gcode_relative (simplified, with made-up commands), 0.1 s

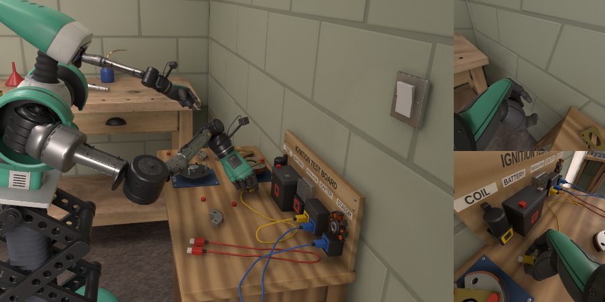R 667 -87 17, 45 28 -85, 27 -95 -17, 7, tips 9 31 124, 17 61 126, 6 44 64, -10 43 58, -21 41 53. L 560 410 141, 61 -36 -71, -50 -86 1, 15, tips 14 -26 124, 15 -68 125, 7 -43 74, -10 -41 66, -22 -39 60. Base. Camera 311 -1246 598, 21 91 -36, 98 -21 3

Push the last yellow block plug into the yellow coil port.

T1 G91 G1 X0.0 Y0.0 Z0.0 A0.0 B0.0 C0.0 S10.2
T2 G91 G1 X0.0 Y0.0 Z0.0 A0.0 B0.0 C0.0 S15.2
